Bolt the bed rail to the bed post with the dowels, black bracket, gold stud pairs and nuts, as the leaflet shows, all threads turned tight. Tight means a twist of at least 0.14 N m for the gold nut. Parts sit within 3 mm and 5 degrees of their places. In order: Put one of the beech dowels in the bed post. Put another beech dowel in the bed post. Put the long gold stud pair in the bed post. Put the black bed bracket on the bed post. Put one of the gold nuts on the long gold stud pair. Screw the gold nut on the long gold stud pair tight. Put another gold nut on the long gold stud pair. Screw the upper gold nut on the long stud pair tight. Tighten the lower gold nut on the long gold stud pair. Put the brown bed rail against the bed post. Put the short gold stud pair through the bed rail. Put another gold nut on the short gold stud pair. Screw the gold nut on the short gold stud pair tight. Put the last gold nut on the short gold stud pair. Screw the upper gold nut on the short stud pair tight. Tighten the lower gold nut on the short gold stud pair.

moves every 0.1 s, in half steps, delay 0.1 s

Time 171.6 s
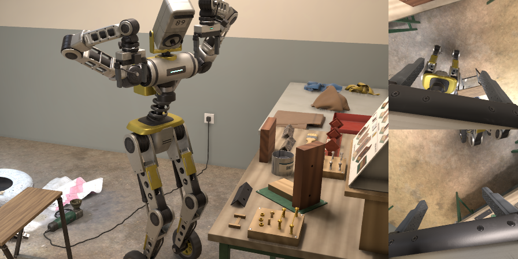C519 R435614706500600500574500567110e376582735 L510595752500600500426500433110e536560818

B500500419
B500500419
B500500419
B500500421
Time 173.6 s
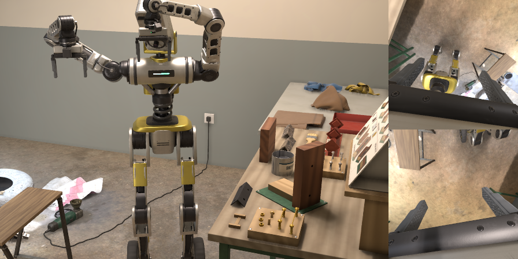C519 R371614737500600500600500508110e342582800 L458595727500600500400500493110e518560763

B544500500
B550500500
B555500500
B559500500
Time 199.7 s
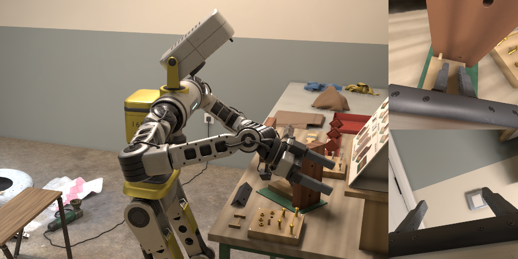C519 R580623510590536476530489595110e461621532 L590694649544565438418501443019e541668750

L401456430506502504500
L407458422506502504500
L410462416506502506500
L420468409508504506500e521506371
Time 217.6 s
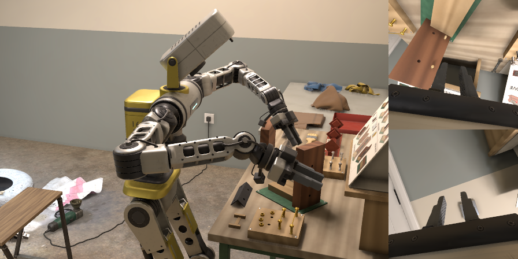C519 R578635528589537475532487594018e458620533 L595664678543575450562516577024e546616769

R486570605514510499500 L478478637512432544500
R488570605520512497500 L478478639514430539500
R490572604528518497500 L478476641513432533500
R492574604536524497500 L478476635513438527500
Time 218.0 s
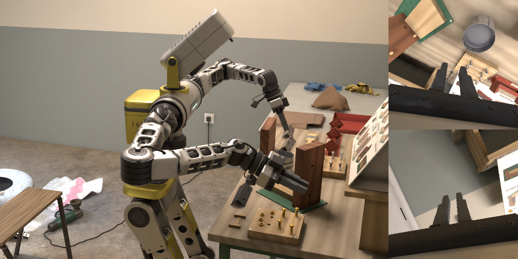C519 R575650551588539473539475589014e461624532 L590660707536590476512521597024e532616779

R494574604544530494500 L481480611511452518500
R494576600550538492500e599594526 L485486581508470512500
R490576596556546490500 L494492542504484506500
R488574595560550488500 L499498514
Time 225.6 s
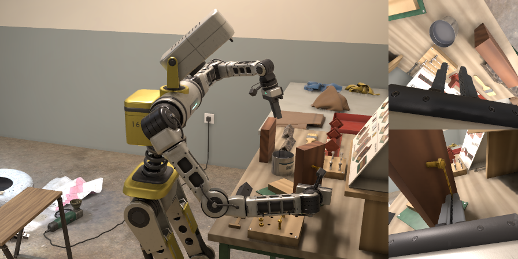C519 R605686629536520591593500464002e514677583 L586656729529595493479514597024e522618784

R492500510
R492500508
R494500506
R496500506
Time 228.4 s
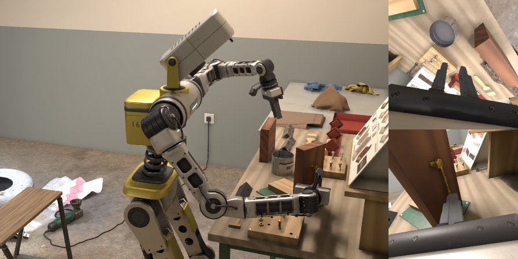C519 R604686629535519592594500465000e513678583 L586656729529595493479514597024e522618784

R514502499
R508500498
R504500498
hold
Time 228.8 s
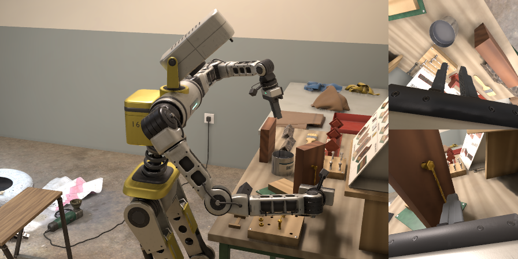C519 R607686628535519592594500465000e516675584 L586656729529595493479514597024e522618784

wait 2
R498500502
R496500504
R496500506
R494500508
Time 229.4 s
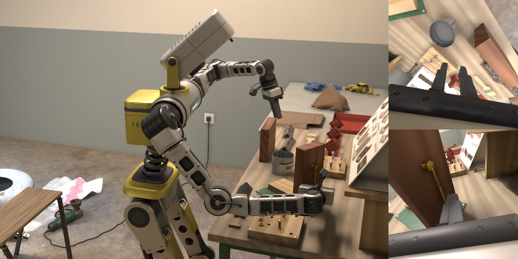C519 R607686629535519592594500465000e516676584 L586656729529595493479514597024e522618784

R492502510
R492502510
R494500508
R494498508
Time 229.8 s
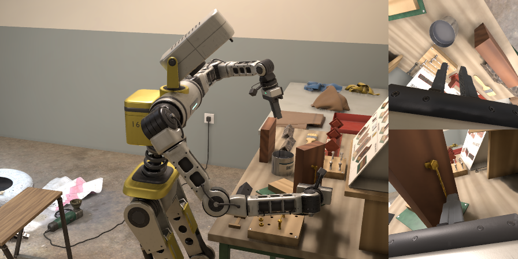C519 R606687631535520592593500465000e515677584 L586656729529595493479514597024e522618784

R494500508
R494500508
R494500508
R494500506
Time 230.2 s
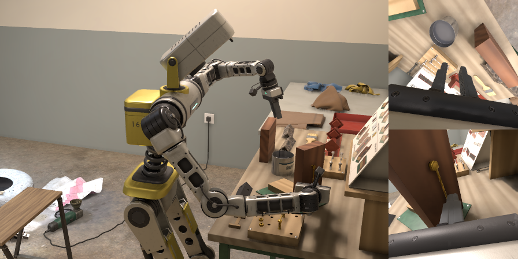C519 R605686632535519592593500464000e513678585 L586656729529595493479514597024e522618784

R496500504
hold
hold
R500500492
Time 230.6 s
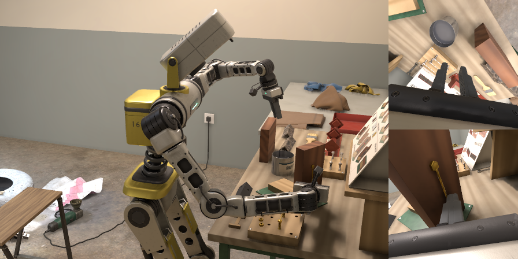C519 R604686633535519592593500464000e513679585 L586656728529595493479514597024e522618784

R501498482
R498496462
R494492446
R483486433
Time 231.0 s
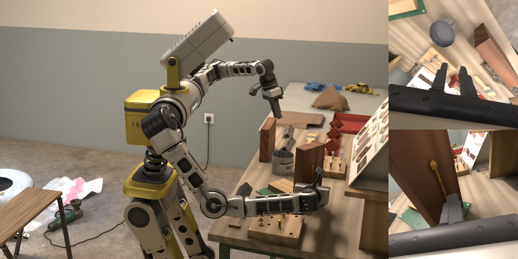C519 R604686629535520592593500465000e513678583 L586656729529595493479514597024e522618784

R473482425
R473486435
R480490453
R489494476
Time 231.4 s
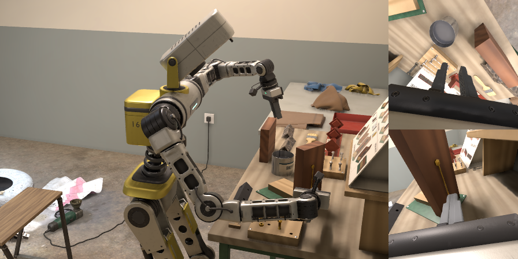C519 R599683614535520592593500464000e509677576 L586656728529595493479514597024e522618784

hold
R500500500
hold
R496500502498500498540
R477496515490498490540
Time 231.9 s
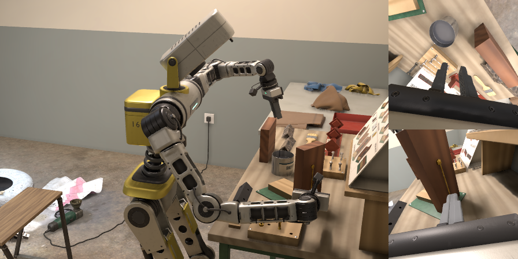C519 R598682611535519592594500465000e508677574 L586656729529595493479514597024e522618784

R451494528479494481540
R424488545465486465539
R404486558452478452500
R401486562444470444500
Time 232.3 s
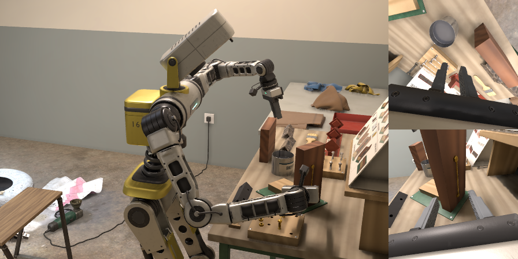C519 R588681617534529590594481471074e499681572 L586656729529595493479514597024e522618784

R406488560442464442500
R418490553442460444500
R428492549442454446500
R436494545444450450500
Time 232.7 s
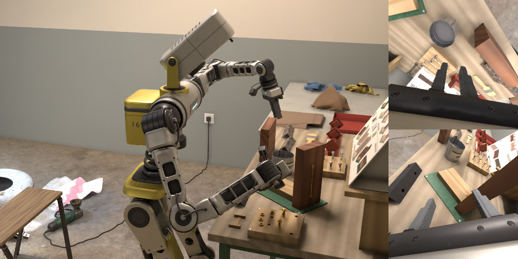C519 R568678629530552580579439510074e490681566 L586656729529595493479514597024e522618784

R442498542444446454500
R448500538446442456500
R451502536448438460500
R455504536449434466500
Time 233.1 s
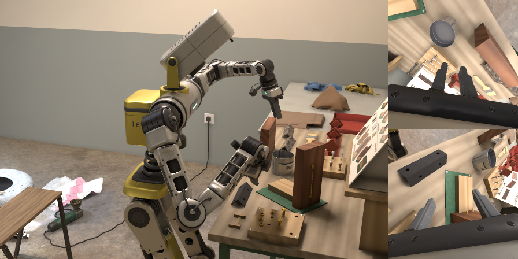C519 R555678639524572565539432562074e496676563 L586656729529595493479514597024e522618784

R459506534451432470500
R463508532453428472500
R465512529455426476500
R469516527455424482500e579442525
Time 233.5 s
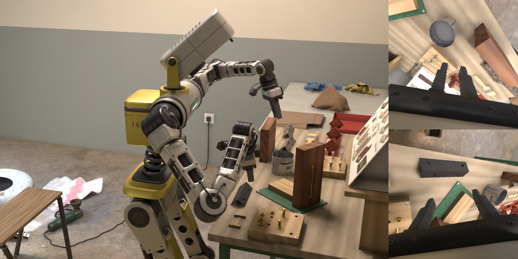C519 R546679646516588545484458589074e511669566 L586656729529595493479514597024e522618784

R473522525457422488500e581422521
R481530521460420494500e573424529
R489540518462420498500e562436539
R501554514466424501500e546460544
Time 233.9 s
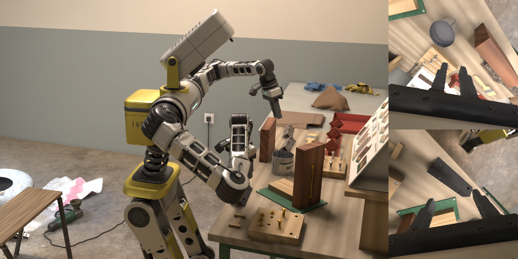C519 R540684651507598521432489572074e527655573 L586656729529595493479514597024e522618784

R510564510472434503500
R510556506482456503500
R506540502490478502500
R502522500496492502500
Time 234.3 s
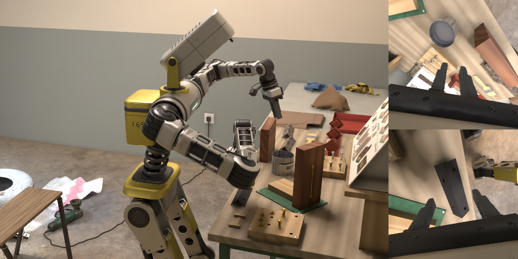C519 R542696653501600502406500534074e534651581 L586656729529595493479514597024e522618784

R502508500500498500500
hold
hold
R498508500
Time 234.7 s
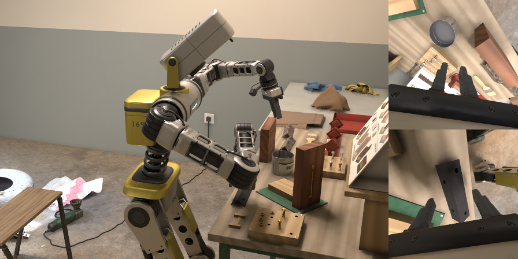C519 R542699653500600500405500531074e534651582 L586656729529595493479514597024e522618784

R498520500
R498532500
R498540500500498500500
R500538500
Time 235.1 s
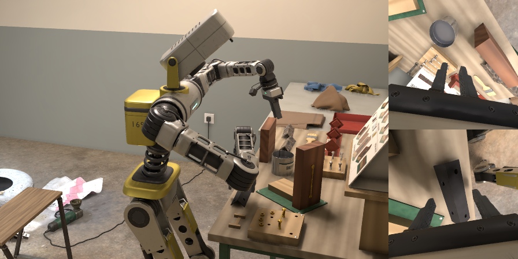C519 R542703653500600500405500531074e533653582 L586656729529595493479514597024e522618784

R500532500
R500524500
R500514500
R500506500
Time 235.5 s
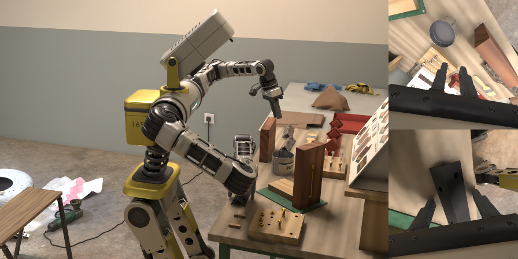C519 R542710653500600500405500530074e532656582 L586656729529595493479514597024e522618784

hold
hold
R500500500500500500460
R500500500500500500460
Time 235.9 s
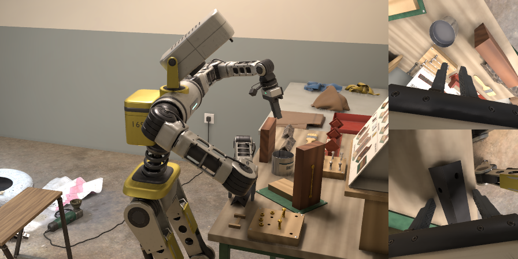C519 R542711653500600500405500530071e531656582 L586656729529595493479514597024e522618784

R500500500500500500460
R500500500500500500490
R500500500500500500490
R500500500500500500490
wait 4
R500486500502500500500 L495498484492484506494
R502468500504500500500 L493498464482466511500
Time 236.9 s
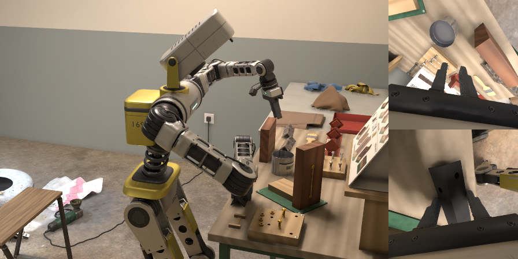C519 R542711653500600500405500530053e532656582 L586656728529595492478514596021e522618784

R508442496514500495500 L490496448471446519500
R516422489526498493500 L485494439463432526500e523484487
R525414479548496488500 L485492439463426532500e524484489
R537416470563494483500 L486490443465424533500e521484487
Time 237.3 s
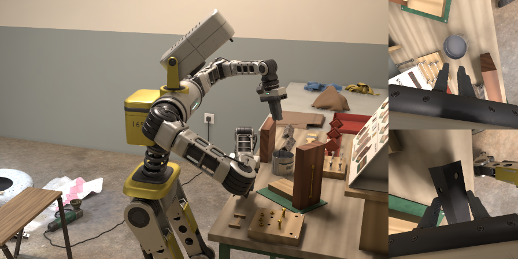C519 R544697652503599515404499529053e531653576 L584655717520596481438527573018e526616782

R542418462571492479500 L488492446468424537500
R544422458569494479500 L488490450470424541500
R536434462553496484500 L488492452474424545500
R527452473536498489500 L488492452476426547500
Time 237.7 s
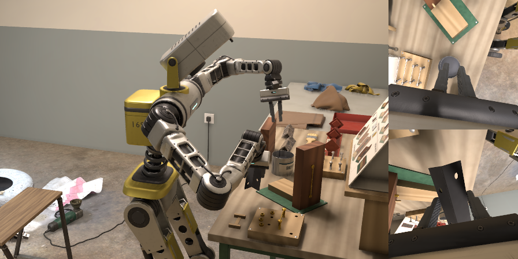C519 R553680644514578561403499524053e511651551 L581653706507594466403515521018e531613779

R513474485518500493500 L488494454478428551500
R504492496 L490492456480428553500
L488492456484430557500
L488492456486432559500e517494487
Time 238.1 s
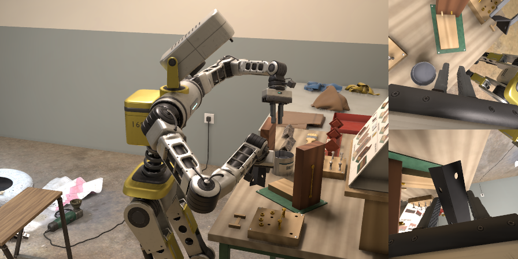C519 R555676641516570569403500523053e504651546 L579651696495588452408477468018e535613777

L488494454491434560500e517492487
L488494454493436564500e519494485
L486494455495440566500e519496485
L486496455497442568500e517494485
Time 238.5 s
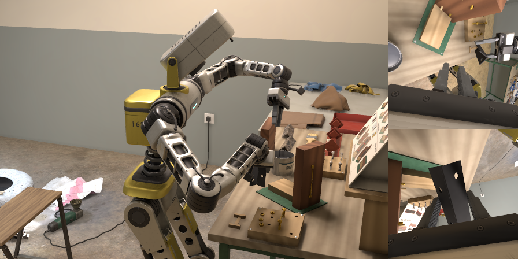C519 R555676641516570569403500523053e504651546 L576650686482578440452440436018e539611774

L484498451499444570500
L484500449503446572500
L480504445505448574500
L478510441507454572500
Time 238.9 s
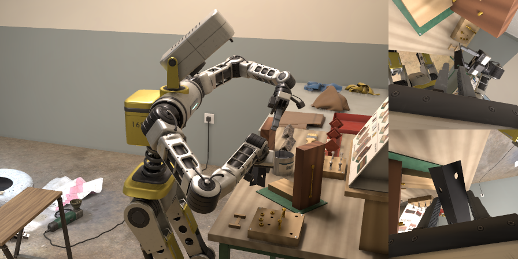C519 R555676641516570569403500523053e504651546 L573650675470566431517432429018e544611770

L475518439507464560500
L476524441506476542500
L478522455503488520500
L485518471500496506500
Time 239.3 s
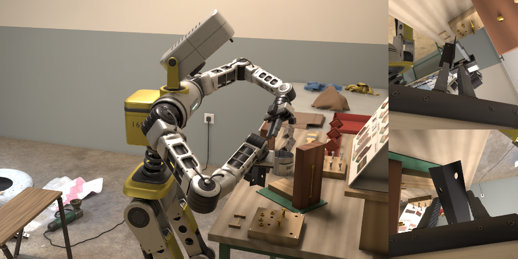C519 R555676641516570569403500523053e504651546 L568654662463556426556450434018e550612765

L493510486
hold
hold
L496504494
L492508488
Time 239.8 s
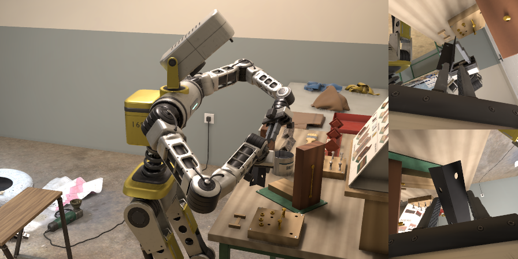C519 R555676641516570569403500523053e504651546 L567655659463555425558450435018e552613763

L487514479500502500500
L485518473
L485520471
L485520473e513518485
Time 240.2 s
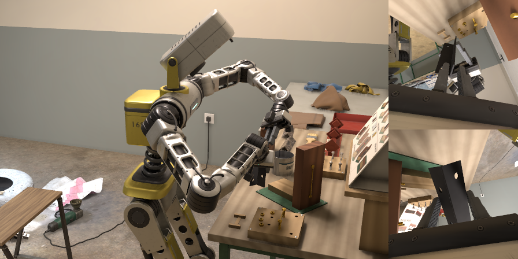C519 R555676641516570569403500523053e504651546 L564658655463555425557450435018e554613760

L487518479e511518486
L491512484e508512490
L496506492e504506496
Le500504502
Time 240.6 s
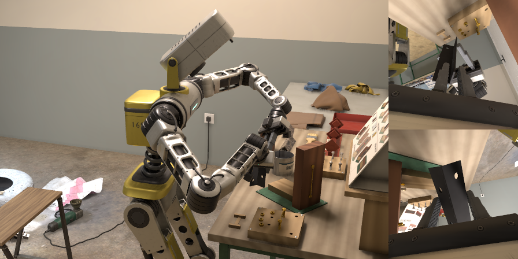C519 R555676641516570569403500523053e504651546 L562662650463555425557450435018e556616757

R500500500 L500500500
hold
hold
L500500500500500500482
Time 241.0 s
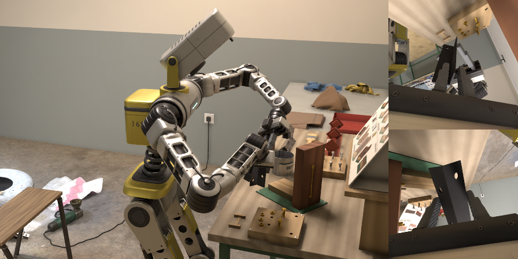C519 R555676641516570569403500523053e504651546 L561662650463555425557450435018e557617757

hold
L500500500
hold
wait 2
R500498500500500500519
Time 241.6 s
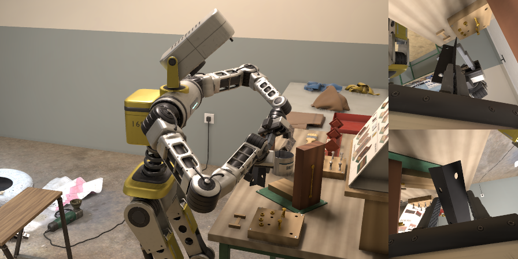C519 R555676641516570569403500523053e504651546 L561662650463555425557450435003e557617757

hold
R500500500
hold
R498496494
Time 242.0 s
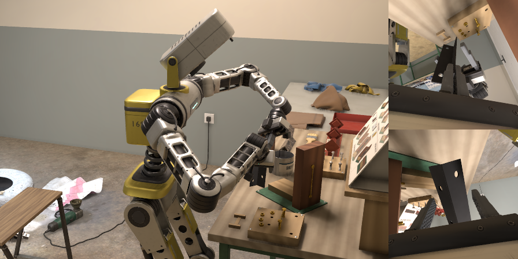C519 R555676641516570569403500523072e504651547 L561662650463556426557450434003e557617757

R495486486
R493474474
R491464464
R490462462
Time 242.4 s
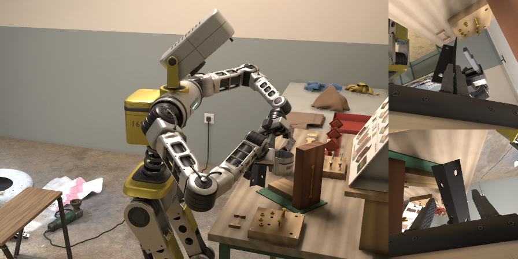C519 R554672637516570569403500523072e502649545 L561662650463556426557450434003e557617757

R493470470
R495482482
R498492492
R500498498
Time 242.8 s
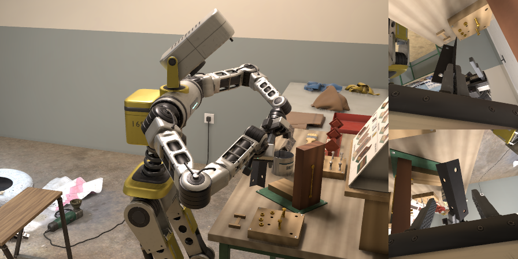C519 R553666632516570569403500523072e498645541 L561662650463556426557450434003e557617757

hold
hold
R497496472494502500500 L494494504495510484500
R493492436486504499500 L490488508491522466500
R490488398474506497500 L487482513486534449500
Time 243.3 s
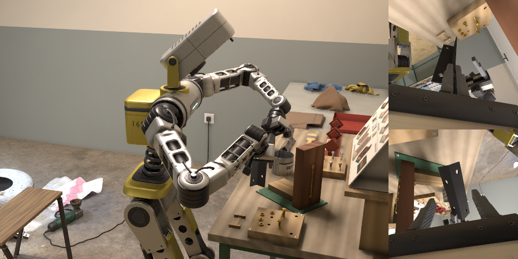C519 R553666627517573567403501524072e497644540 L561662651464557427549445433003e556617757

R487486370464510498500 L487480515483544437500
R486484356456514498500 L489482514483550433500
R484482353452514498500 L493484512483552431500e492492508
R484482353450514498500 L499488512483554433500e494490504
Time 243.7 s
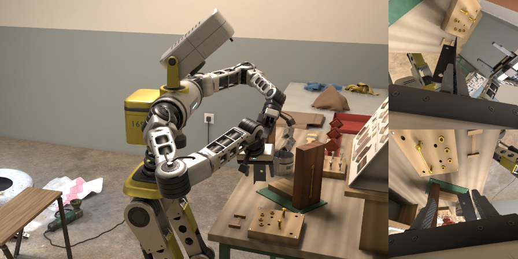C519 R550662600524587543405511530072e484633534 L558658653469566431495427432003e554616760

R484482351448516496500 L502490512485556435500
R484480351452514496500 L504490510489558434500
R482478357458512498500 L504492510491560434500
R483482383468510499500 L506494508491562436500
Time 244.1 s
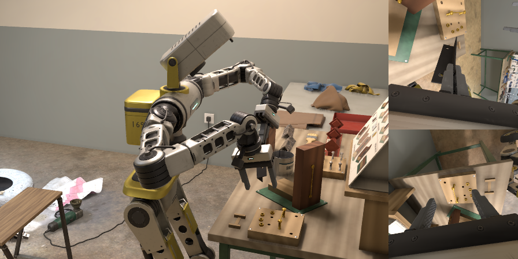C519 R547658568529595508409525534072e471626532 L559656656476574437435440454003e554614761

R489486416478508499500 L510496508491564438500e502494498
R496494456488504501500 L512496507493566440500
R499498484 L512496507495566440500
R500500498 L514498507498566442500
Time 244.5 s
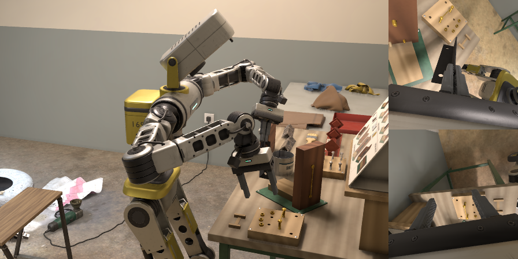C519 R545656553529595494411530534072e464622532 L561656658483581443403477497003e554613760

L514498507500568444500
L516500505502570446500e508492490
L520502505502572446500e507490486
L522502505504572448500
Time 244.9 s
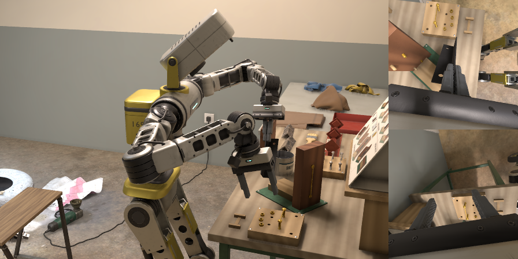C519 R545656553529595494411530534072e464622532 L564656659491587451413517546003e556612757

L522502503506572450500
L524504503508574452500
L526506503508576454500
L530506501510578456500e511496478
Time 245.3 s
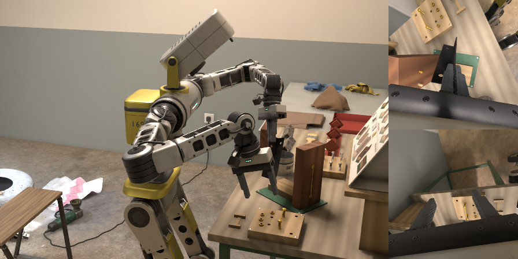C519 R545656553529595494411530534072e464622532 L570657660499591459461537584003e558612754

L532508499512578457500e511490478
L538512498514578459500e511494478
L540516496516578461500e513500475
L546518494518578463500e515502471
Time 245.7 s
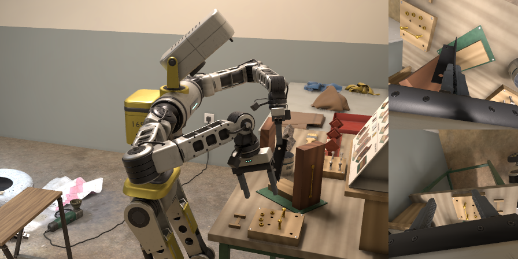C519 R545656553529595494411530534072e464622532 L577660660506595468525530592003e561611749

L552524490519578465500e516502463
L557532486519572469500
L555536480515560475500
L541530480509536486500
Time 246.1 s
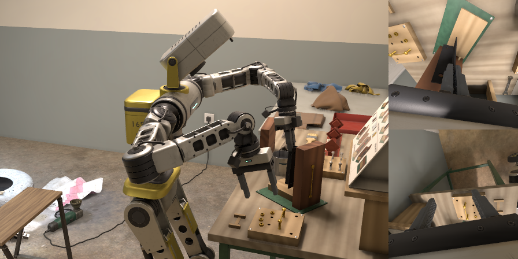C519 R545656553529595494411530534072e464622532 L589666657514596477574505567003e565612742

L523522483504516494500
L510510490
hold
hold
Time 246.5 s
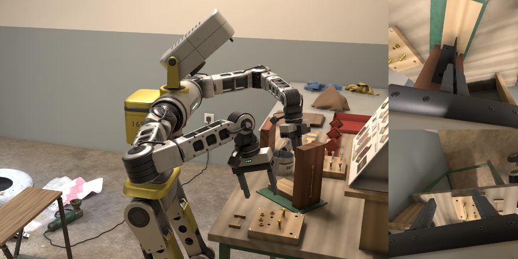C519 R545656553529595494411530534072e464622532 L593670654516596478582500558003e567614736

hold
L500498498500500500500
L500498494
L500498492
L502500492500500500500
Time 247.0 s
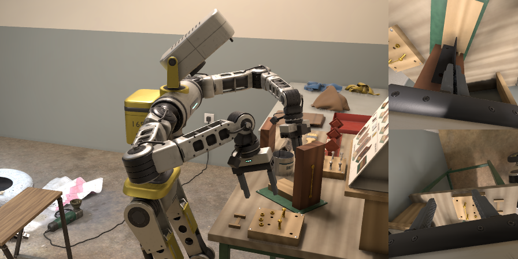C519 R545656553529595494411530534072e464622532 L593670653515596478582500558003e567614736

L504500492
L506498490
L506498490
L506498490
